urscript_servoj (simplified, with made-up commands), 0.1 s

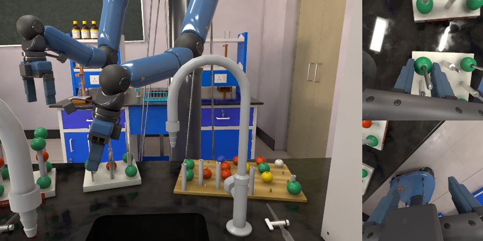R joints 5 11 103 0 -113 1, 488 -250 1002, 0 0 -100, -10 -99 0, 94. L joints -13 23 59 13 -69 133, 587 51 868, 17 -25 -95, -83 -55 0, 32. Torso joints 820. Base. Camera 1067 521 1135, -88 -40 -24, -41 91 -1
right: servoj([0.0859, 0.1839, 1.7944, 0.0014, -1.9792, 0.0166])
right: rq_move(0)
left: servoj([-0.2261, 0.3939, 1.0354, 0.2268, -1.2126, 2.3246])
left: rq_move(168)
set_torso([0.820])
set_base([0.000, 0.000, 0.0000])

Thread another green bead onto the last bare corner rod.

left: servoj([-0.2263, 0.4193, 0.9125, 0.2359, -1.1138, 2.3006])
left: rq_move(184)
set_base([0.000, 0.000, -0.0001])
